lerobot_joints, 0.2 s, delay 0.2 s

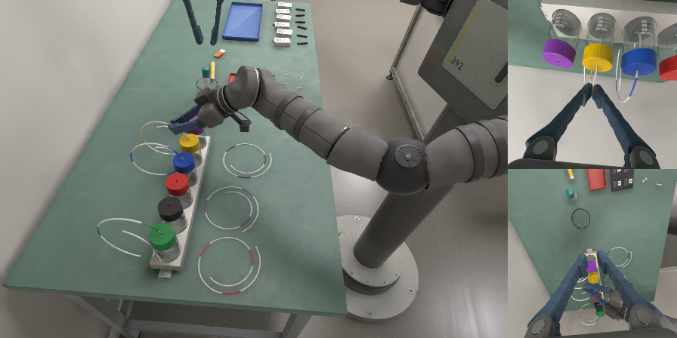R joints 95 37 -76 62 137 -136 4, 650 -334 1093, -1 0 -100, -95 31 0, 20. L joints 71 -3 -75 58 46 -59 61, 766 -160 953, 72 -33 -61, 41 91 0, 1. Camera 727 450 1490, -18 -61 -77, -97 24 3
{"right_j1.pos": 94.8, "right_j2.pos": 37.3, "right_j3.pos": -76.1, "right_j4.pos": 62.2, "right_j5.pos": 136.8, "right_j6.pos": -136.3, "right_j7.pos": 3.8, "right_grip.pos": 16, "left_j1.pos": 70.6, "left_j2.pos": -3.5, "left_j3.pos": -74.8, "left_j4.pos": 57.8, "left_j5.pos": 46.4, "left_j6.pos": -59.5, "left_j7.pos": 61.4, "left_grip.pos": 1}

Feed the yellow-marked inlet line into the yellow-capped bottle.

{"right_j1.pos": 94.8, "right_j2.pos": 37.2, "right_j3.pos": -76.1, "right_j4.pos": 62.1, "right_j5.pos": 136.8, "right_j6.pos": -136.3, "right_j7.pos": 3.8, "right_grip.pos": 17, "left_j1.pos": 62.4, "left_j2.pos": 2.2, "left_j3.pos": -76.6, "left_j4.pos": 68.3, "left_j5.pos": 21.2, "left_j6.pos": -51.7, "left_j7.pos": 74.9, "left_grip.pos": 0}
